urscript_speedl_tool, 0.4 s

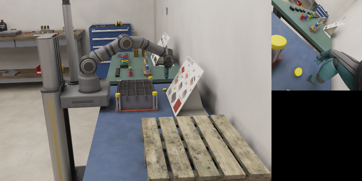R 199 566 1935, 0 100 0, 10 0 99, 46, tips 12 10 105, 20 68 105, 5 69 105. Base. Camera 1444, -1 32 95, 100 3 0

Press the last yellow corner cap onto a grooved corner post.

speedl(in_tool([0.002, 0.001, 0.003, 0.00, 0.00, -0.01]), a=5)
rq_move(110)
set_thumb([0.000, 0.000, 0.000])
set_index([0.000, 0.000, 0.000])
set_middle([0.000, 0.000, 0.000])
set_base([0.000, 0.000, 0.000])
